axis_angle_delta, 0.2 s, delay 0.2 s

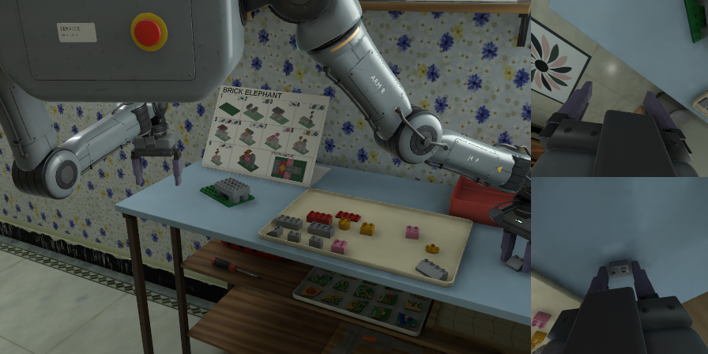R 275 -747 18, 0 1 -100, -84 -55 0, 44. L 446 125 131, 0 0 -100, 0 -100 0, 94. Base. Camera -723 -254 626, 92 7 -38, 8 -100 -1

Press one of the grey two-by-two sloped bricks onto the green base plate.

right position: 0.0 0.0 0.0; gripper: 0.4
left position: 0.0 0.0 0.0
base: 0.0 0.0 0.0
